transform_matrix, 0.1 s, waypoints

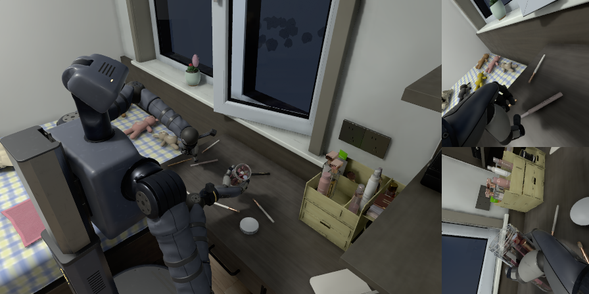R 463 -165 155, 90 37 25, 44 -81 -39, 36, tips 15 22 125, 21 81 127, 4 63 125, -12 79 122, -28 83 109. L 500 132 46, 9 -5 -99, -48 -88 0, 12, tips 18 -28 106, 17 -66 108, 7 -44 74, -10 -40 66, -21 -39 60. Base. Camera -226 -704 880, 60 55 -57, 68 -74 0
right matrix: -0.055 0.438 0.897 0.463 -0.461 -0.809 0.366 -0.165 0.886 -0.393 0.246 0.155; gripper: 0.036; thumb: 0.015 0.022 0.125; index: 0.021 0.081 0.127; middle: 0.004 0.063 0.125; ring: -0.012 0.079 0.122; little: -0.028 0.083 0.109
left matrix: 0.874 -0.477 0.093 0.500 -0.474 -0.879 -0.053 0.132 0.107 0.002 -0.994 0.046; gripper: 0.012; thumb: 0.018 -0.028 0.106; index: 0.017 -0.066 0.108; middle: 0.007 -0.044 0.074; ring: -0.010 -0.040 0.066; little: -0.021 -0.039 0.060
base: 0.000 0.000 0.000

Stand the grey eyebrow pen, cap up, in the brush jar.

right matrix: -0.051 0.436 0.898 0.464 -0.459 -0.809 0.367 -0.165 0.887 -0.393 0.241 0.155; gripper: 0.020; thumb: 0.015 0.054 0.117; index: 0.020 0.072 0.127; middle: 0.004 0.053 0.122; ring: -0.012 0.071 0.121; little: -0.026 0.075 0.110
left matrix: 0.869 -0.487 0.089 0.501 -0.485 -0.873 -0.047 0.131 0.100 -0.003 -0.995 0.011; gripper: 0.011; thumb: 0.018 -0.028 0.107; index: 0.017 -0.065 0.108; ring: -0.010 -0.041 0.066
base: 0.000 0.000 0.001
